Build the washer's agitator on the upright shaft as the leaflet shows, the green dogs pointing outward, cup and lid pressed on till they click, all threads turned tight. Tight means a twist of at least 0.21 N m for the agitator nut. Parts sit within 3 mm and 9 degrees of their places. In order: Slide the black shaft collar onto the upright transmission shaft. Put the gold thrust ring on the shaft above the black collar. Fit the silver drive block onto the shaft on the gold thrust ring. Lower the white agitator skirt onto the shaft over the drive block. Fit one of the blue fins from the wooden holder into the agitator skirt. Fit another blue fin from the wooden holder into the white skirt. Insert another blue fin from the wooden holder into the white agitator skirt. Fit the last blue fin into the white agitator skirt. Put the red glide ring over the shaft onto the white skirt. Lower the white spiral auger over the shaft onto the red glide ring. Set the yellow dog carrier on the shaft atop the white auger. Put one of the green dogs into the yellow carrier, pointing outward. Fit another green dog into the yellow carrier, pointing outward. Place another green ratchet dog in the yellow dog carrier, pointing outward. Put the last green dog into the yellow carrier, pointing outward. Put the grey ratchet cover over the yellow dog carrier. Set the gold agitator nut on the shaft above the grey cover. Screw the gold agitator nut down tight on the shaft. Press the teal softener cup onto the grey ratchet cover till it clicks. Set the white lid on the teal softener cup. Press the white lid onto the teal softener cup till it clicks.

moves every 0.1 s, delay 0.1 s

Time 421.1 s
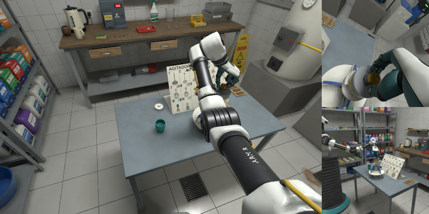C544 R575601394500600500599500513032t513523625i523570626m506570626r490541557l478541552e543582318 E482542

R500498498500445500500r500499504l501499505
R500497498500443500500t501501500r500500503l501499504
R499497498500442500500i500499500r500500502l501499504
R499497498500441500500r500500502l500500502
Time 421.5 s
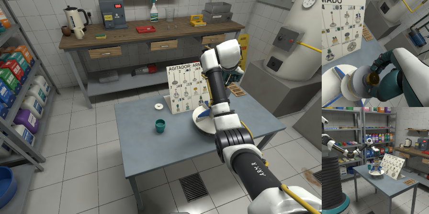C543 R575602394500600499566500575033t514523625i523571626m506571626r490540562l479539557e555595309 E482542

R499498499500441501500r500500502l500500502
R499498499500441501500r500500502
R500498499500441501500r500500502
R500497498501443501500
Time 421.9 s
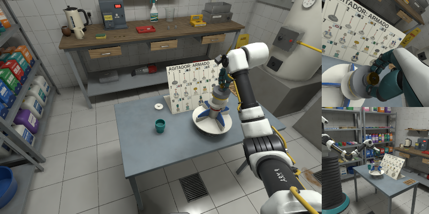C543 R575602394501600499494501600032t515523625i523570626m506571626r490540565l478539560e573595302 E482542

R500497499500445502500
R500497499500449502500
R499497500500456501500
R499497499501462500500
